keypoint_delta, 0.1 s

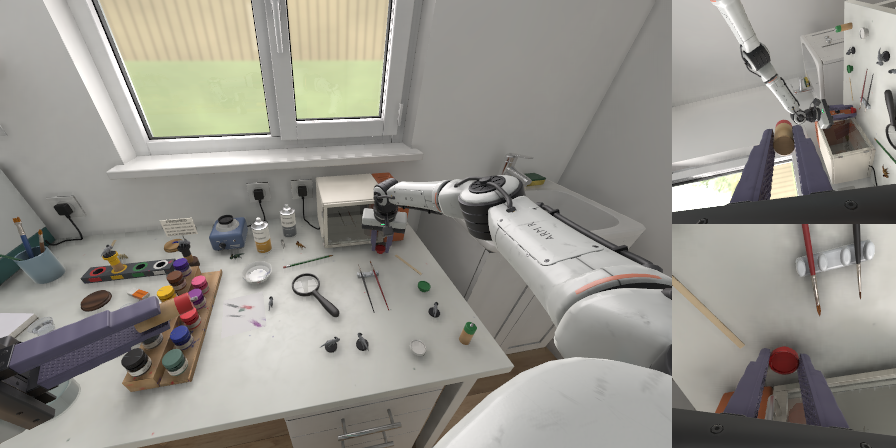R 154 550 669, 6 96 27, -98 0 21, 35. L -228 268 191, 82 0 57, -5 100 7, 22. Base. Head -35 34. Camera 580, 0 56 83, 100 0 0

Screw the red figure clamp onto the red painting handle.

R505461490490500502510500498 L500499500502479498500523501 B500500500
